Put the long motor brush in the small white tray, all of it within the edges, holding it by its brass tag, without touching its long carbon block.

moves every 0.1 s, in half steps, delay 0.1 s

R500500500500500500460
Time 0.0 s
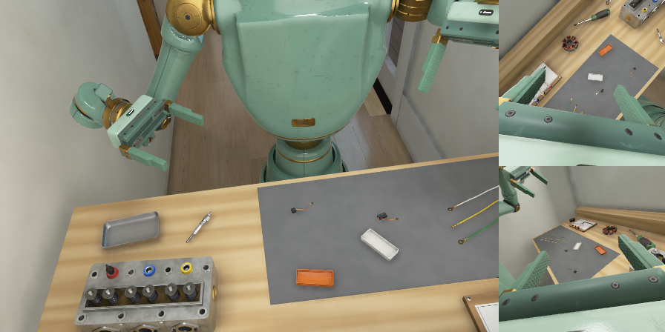C546 R459617382587513453452506412110e418659460 L567594365462578450443523579110e640600408

R515502499499498502460
R537508497500492506460
R569516494500486511483
R594526488501482515500e508496456
R607532487501478520500e513496443
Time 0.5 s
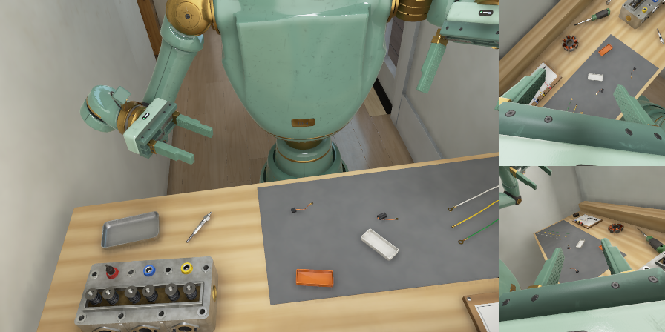C546 R470620380590518460458504409060e418658457 L567595365462578450443523579110e640600408

R610536486501478520500e517494438
R609540487501478520500e522494436 L499498502
R607542489501478520500e529492434
R607542489501478520500e536490432
R607544489501478520500e542488433
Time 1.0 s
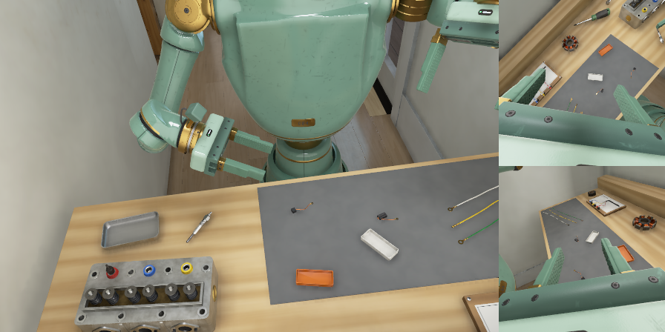C546 R499631377592534479478499402060e424657441 L567594365462578450443523579110e640600408

R605548488501478520500e548488435
R603550487501478520500
R600552488499478519500
R600556488499478519500
R600558488501478520500e574478444
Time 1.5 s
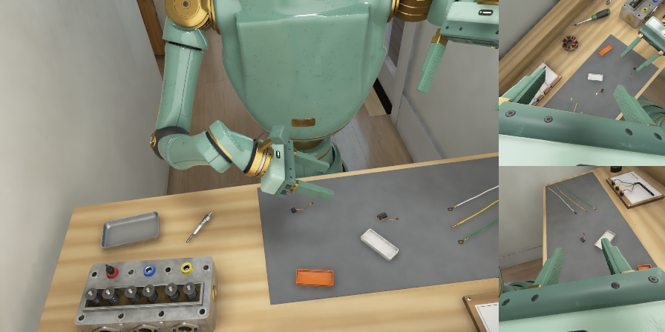C546 R526644373587550498499498400060e436653423 L567594365462578450443523579110e640600408

R599558488501478520500e581474449
R585550489500480517500
R565540492500484513500
R537524497499492508500
R515510499
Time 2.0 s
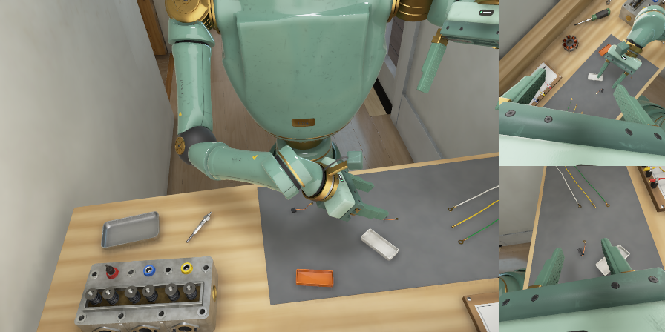C546 R548657371577562514518500402060e455646411 L567595365462578450443523579110e640599408

R502502501500500500500
hold
R500498500500500500460
R515508501499504504460
R534524506498510510472
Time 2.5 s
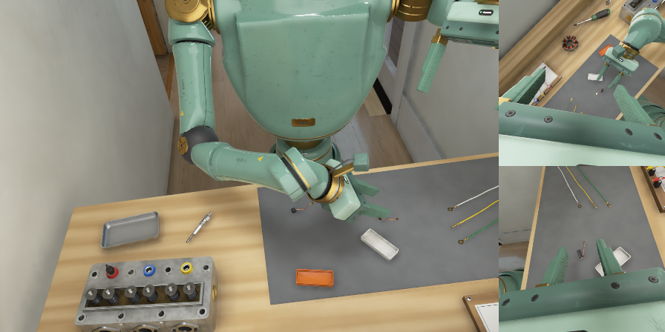C546 R550659370576563513517500401020e457645410 L567594365462578450443523579110e640600408

R545538510499512515500
R544546508498514516500
R534544506497512514500e523502502
R519534505498510510500e511500500
R507522503
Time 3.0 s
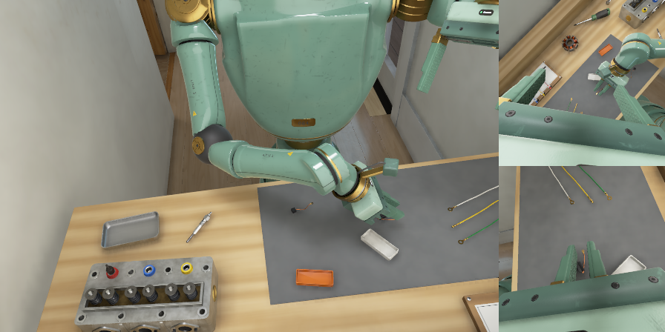C546 R559669372569572505507500400018e464646411 L567594365462578450443523579110e640600408

R502508501499502502500
R499502502
hold
hold
hold
R500500500500500500492
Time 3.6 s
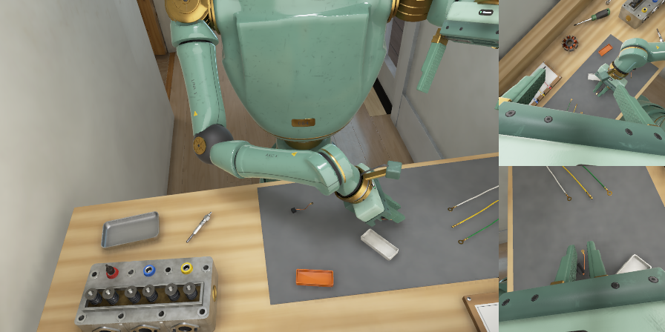C546 R560671373568573504506500400018e464646411 L567594365462578450443523579110e640600408

R502502501
R502504501
R502508501
R501510503
R501510503
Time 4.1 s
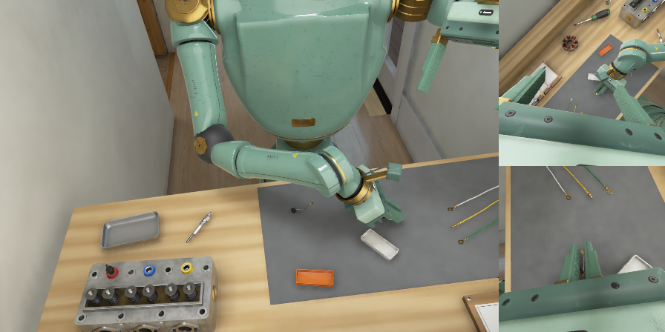C546 R560672372568573504506500400010e465646411 L567594365462578450443523579110e640600408

R501510503
R503508503
R503508503
R500500500
hold
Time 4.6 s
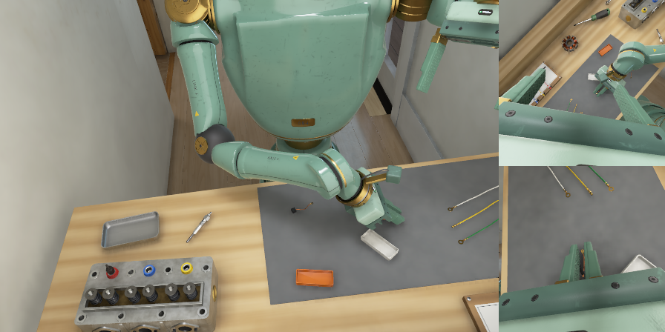C546 R560674373568573504505500400009e465647412 L567594365462578450443523579110e640600408

hold
hold
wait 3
R500502500500500500490
hold
hold
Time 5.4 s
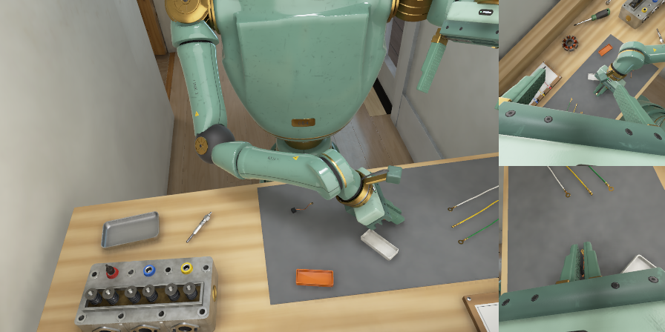C546 R560674373568573504506500400001e465647412 L567594365462578450443523579110e640600408

hold
hold
hold
R501486503
R501466503499502502500
R500442500499508497500e486480480
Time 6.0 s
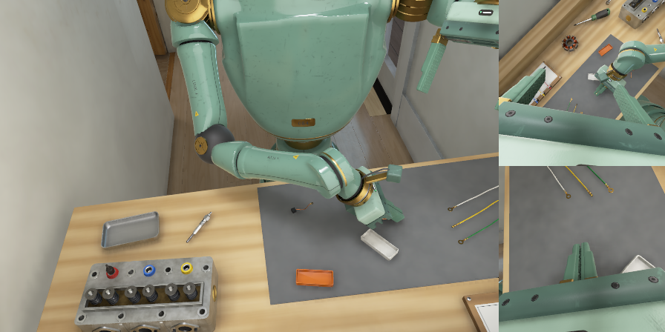C546 R561671373568573503505500400001e465646411 L567595365462578450443523579110e640600408

R497428497498518495500e479482482
R493426491498534489500e474494495
R487432489499544487500e470502501
R473458486499542487500e459508506
R465486485498536489500e455512513
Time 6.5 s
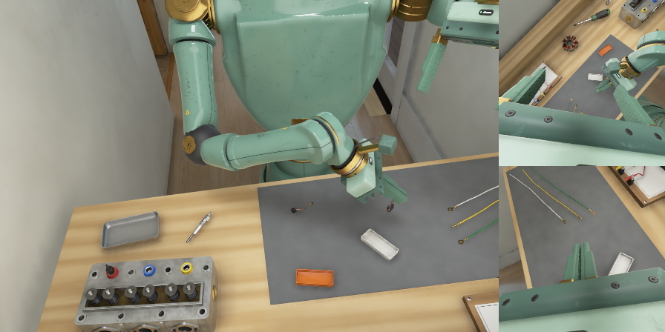C546 R558655371572568484479499402001e459644409 L567594365462578450443523579110e640600408

R469504486497528490500e462514516
R478508492498520493500e472512513
R489506496500510496500
hold
R500500500
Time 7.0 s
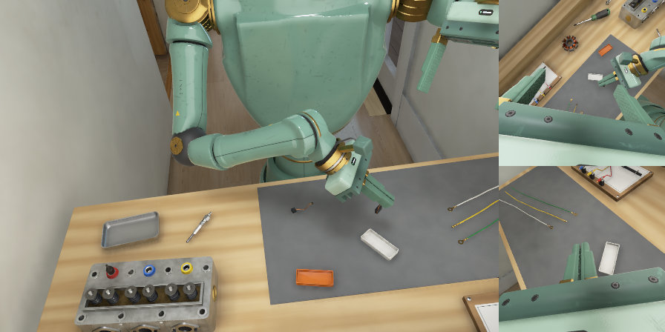C546 R552655368572562469460500408001e451647412 L567594365462578450443523579110e640600408

hold
hold
hold
hold
hold
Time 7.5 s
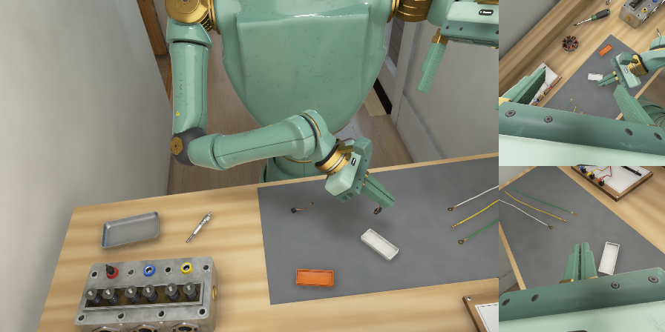C546 R552656368572563469460500408001e451647412 L567594365462578450443523579110e640600408

hold
hold
hold
hold
hold
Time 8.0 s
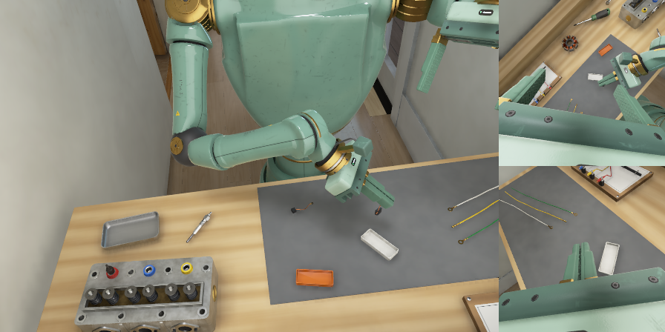C546 R552656368572563469461500408001e451647412 L567594365462578450443523579110e640600408

hold
hold
hold
hold
hold
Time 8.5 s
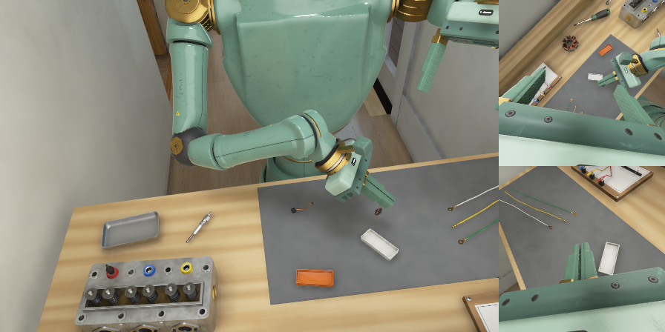C546 R552656368572563469461500408001e451647412 L567594365462578450443523579110e640600408

hold
hold
hold
hold
hold
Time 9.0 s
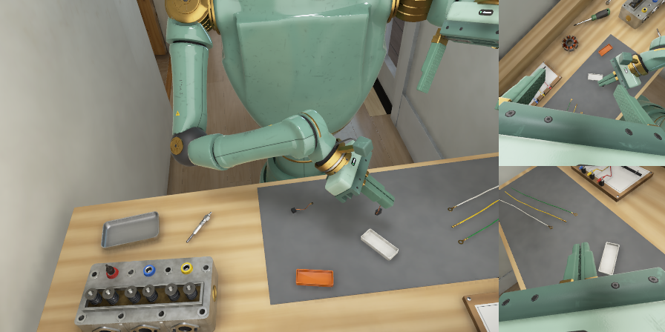C546 R552656368572563469461500408001e451647412 L567594365462578450443523579110e640600408

hold
hold
R495502492
R489506483
R483510472
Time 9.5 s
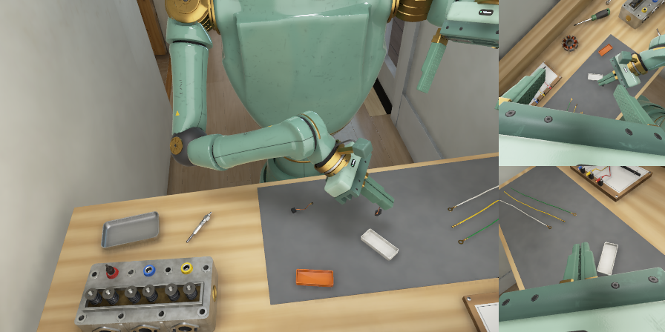C546 R551656366572563469461500408001e450647412 L567594365462578450443523579110e640600408

R479512464
R481512470
R486512480
R493514489
R499518497
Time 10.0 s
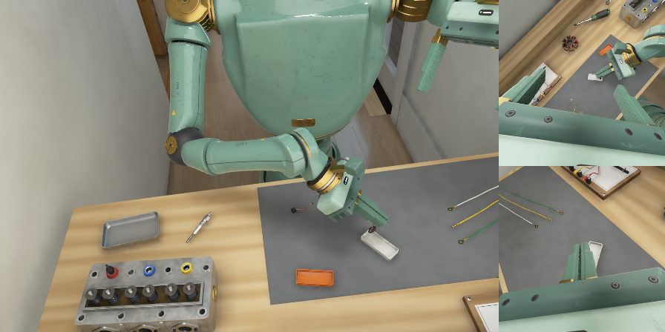C546 R548659360572563469461500408001e449646411 L567594365462578450443523579110e640600408

R499520502
R500520500
R505516491
R512512485
R514512480
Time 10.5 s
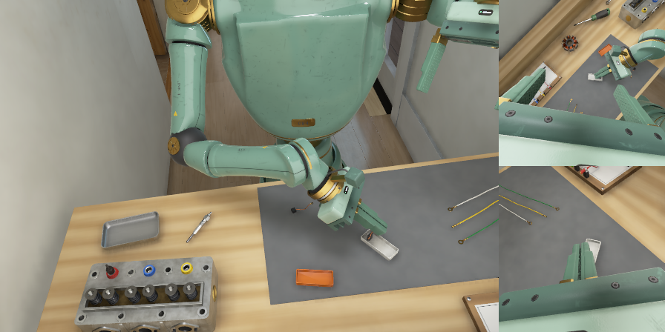C546 R548664358572562469461500408001e449648413 L567594365462578450443523579110e640600408

R514514480
R511516481
R508518484
R505516491
R503516497
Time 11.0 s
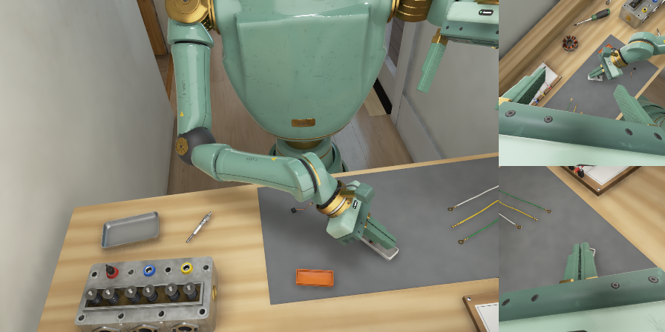C546 R552669353572563469461500408001e454647412 L567594365462578450443523579110e640600408

R500512500
R499508502
hold
R499502502
hold
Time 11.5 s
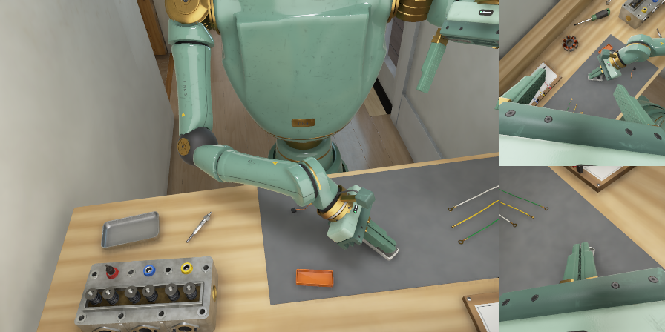C546 R552672353572563469461500408001e455648413 L567594365462578450443523579110e640600408

hold
hold
hold
hold
hold
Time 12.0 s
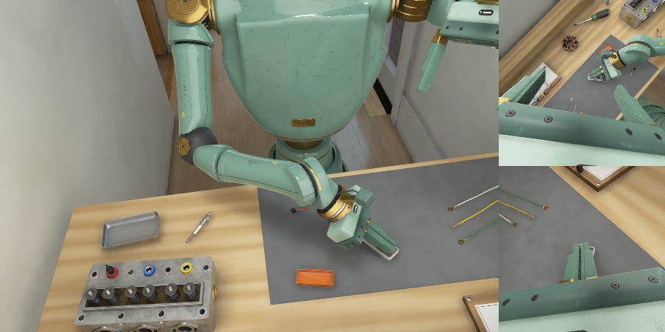C546 R552672353572563469461500408001e455648413 L567594365462578450443523579110e640600408

hold
hold
hold
hold
hold
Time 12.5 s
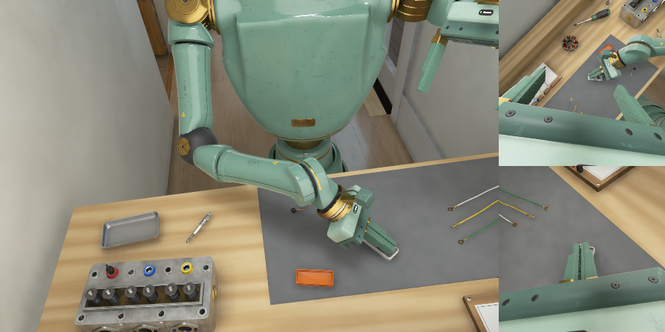C546 R552672353572563469461500408001e455648413 L567594365462578450443523579110e640600408

hold
hold
R502496501501512503500
R504494500502524505500
R509494499504528506500e518498498
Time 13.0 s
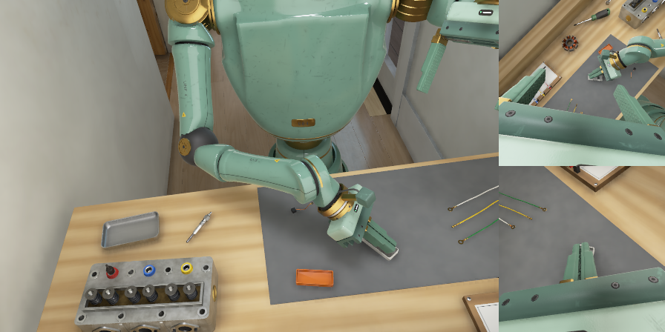C546 R552671353569564466455500411001e455648413 L567594365462578450443523579110e640600408

R510496497504528506500e498462465
R504496500502524505500e479436443
R496500500502518505500e475434448
R495502502e485460471
Re495484490
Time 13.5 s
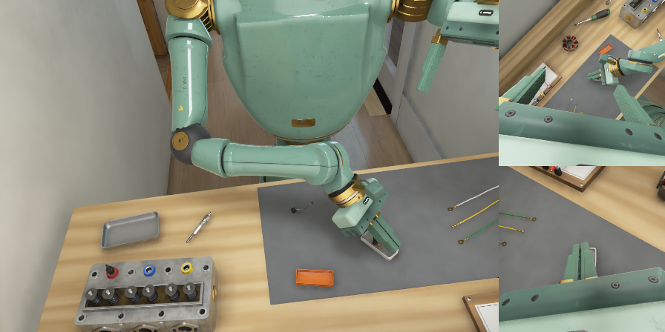C546 R553671353557568454438500422001e454639404 L567594365462578450443523579110e640600408

R499500502500500500500
R499498502
hold
R499498502500500500510
R500500500500500500506
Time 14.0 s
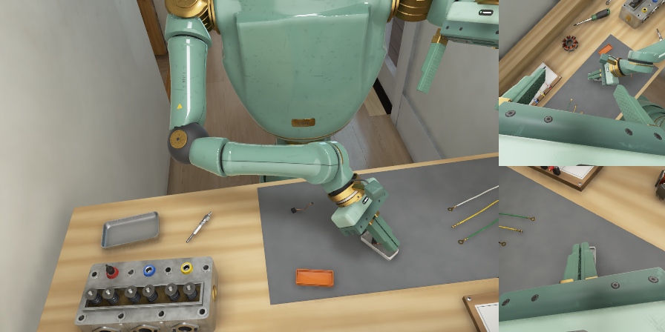C546 R553671353557568454437500422002e453637403 L567594365462578450443523579110e640600408

hold
hold
hold
R499490502
R499480502500500500540
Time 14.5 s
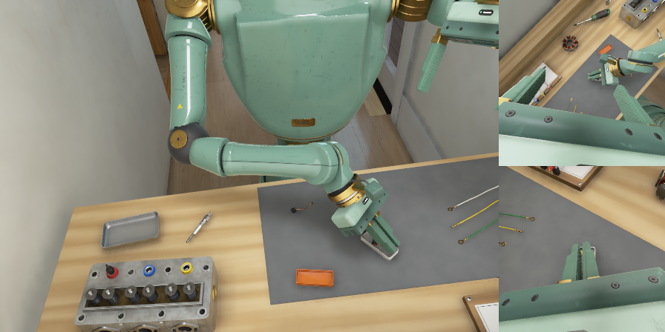C546 R553671353557568454437500422005e453637403 L567594365462578450443523579110e640600408

R493458508500500500540
R483432517500500500538
R466422528
R452430538
R451446539
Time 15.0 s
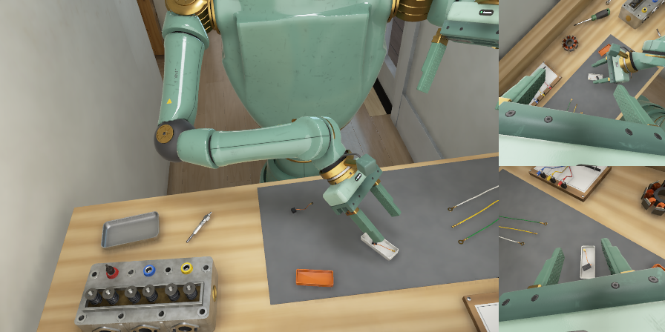C546 R547657357557568454437500422060e448631400 L567594365462578450443523579110e640600408

R460462534
R475480523
R488492508
hold
hold
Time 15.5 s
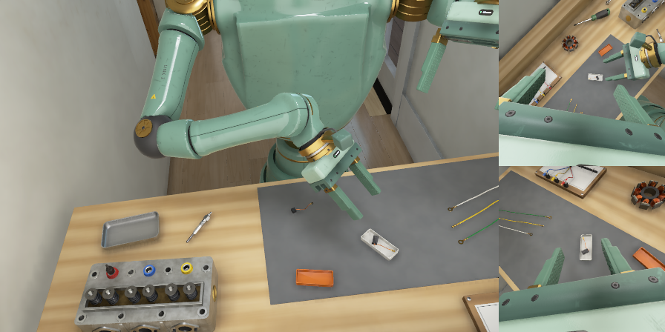C546 R540650363557568454437500422060e439628401 L567594365462578450443523579110e640600408

hold
hold
hold
hold
hold
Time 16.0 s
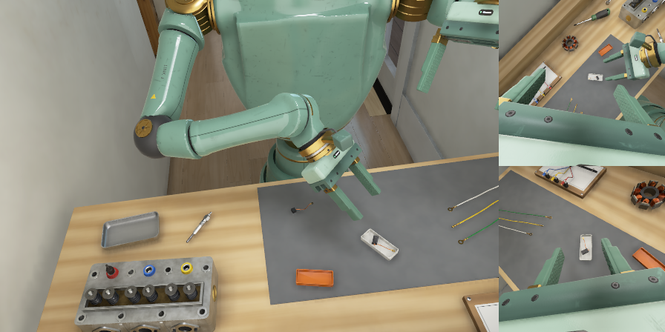C546 R540650363557568454437500422060e439627400 L567594365462578450443523579110e640600408

hold
hold
hold
hold
hold
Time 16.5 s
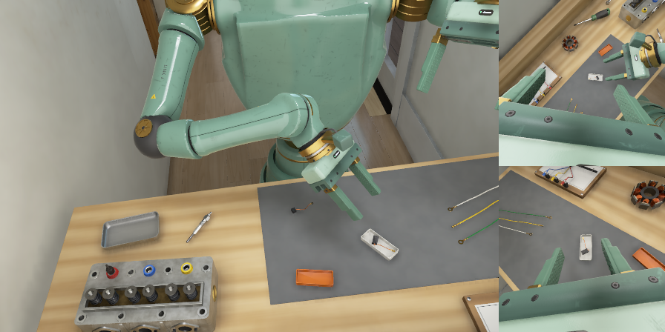C546 R540650363557568454437500422060e439627400 L567594365462578450443523579110e640600408

done
